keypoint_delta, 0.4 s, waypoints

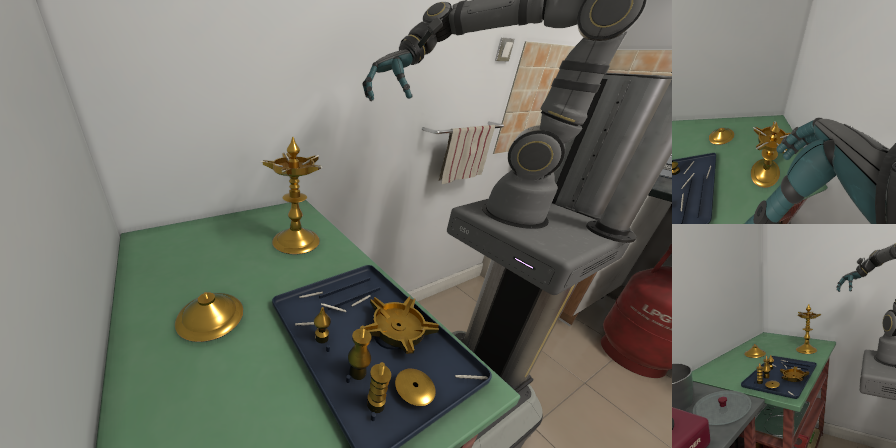R 109 71 768, -13 85 -51, -97 0 23, 73, tips 12 -23 97, 18 62 105, 3 62 105. Base. Camera 467, 2 48 88, 100 -4 0

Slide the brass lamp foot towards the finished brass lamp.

R498500501505501498497501500t500500500i500500500m500500500 B582432494
